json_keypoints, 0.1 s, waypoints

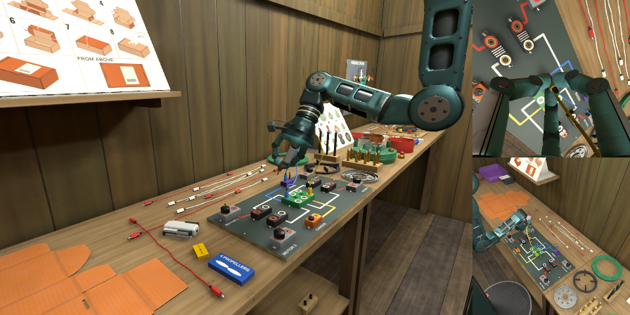R 386 76 166, 48 1 -88, 48 -84 25, 5, tips 0 -9 149, 9 5 150, -11 6 150. Base. Camera -45 689 396, 69 -68 -27, -71 -71 -3
{"arm": {"points": [328.5, 74.6, 271.0, 380.0, 87.0, 162.5, 392.1, 65.6, 168.8], "thumb": [0.0, -9.5, 149.0], "index": [9.5, 5.5, 150.4], "middle": [-10.9, 6.3, 150.5]}, "base": [0.0, 0.0, 0.000]}

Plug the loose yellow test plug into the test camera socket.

{"arm": {"points": [331.8, 74.5, 269.7, 376.9, 97.5, 158.0, 401.2, 55.0, 170.6], "thumb": [-1.0, 13.8, 133.1], "index": [-26.0, -11.5, 119.0], "middle": [25.6, -13.7, 116.0]}, "base": [-56.0, 0.0, 0.000]}
